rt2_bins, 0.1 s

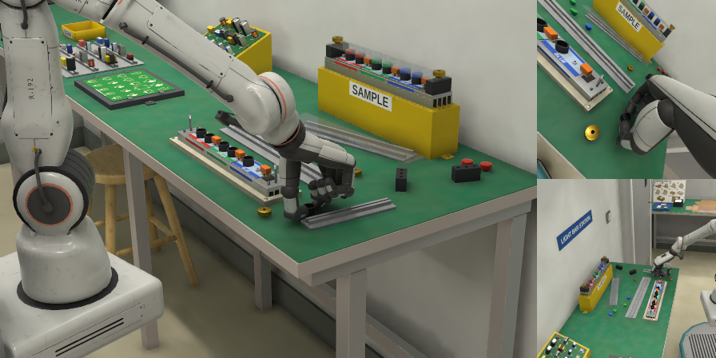R 456 -206 -1, 2 0 -100, 100 2 2, 7, tips 24 45 155, 26 86 157, 8 61 105, -14 57 93, -30 56 85. Base. Camera -604 -1176 688, 64 66 -39, 71 -71 -3

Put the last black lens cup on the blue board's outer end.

0 128 128 131 128 128 128 255 128 130 127 129 126 127 128 128 126 128 128 126 128 128 126 128 128 128
